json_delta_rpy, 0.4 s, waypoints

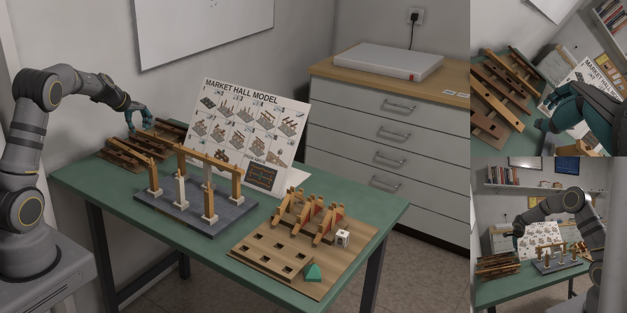R 582 180 157, 10 0 -99, 99 -9 10, 30, tips 13 18 105, 18 61 106, 4 60 106. Base. Camera -319 -925 803, 69 54 -48, 62 -79 0

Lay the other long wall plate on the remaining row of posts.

{"arm": {"position": {"x": 3.0, "y": 11.7, "z": -10.1}, "grip": 0.32, "thumb": {"thumb_x": 0.0, "thumb_y": 2.0, "thumb_z": 0.0}, "index": {"index_x": 0.0, "index_y": -2.0, "index_z": 0.0}, "middle": {"middle_x": 0.0, "middle_y": -2.0, "middle_z": 0.0}}, "base": {"forward": -0.1, "left": -0.1, "turn_left": 0.0}}
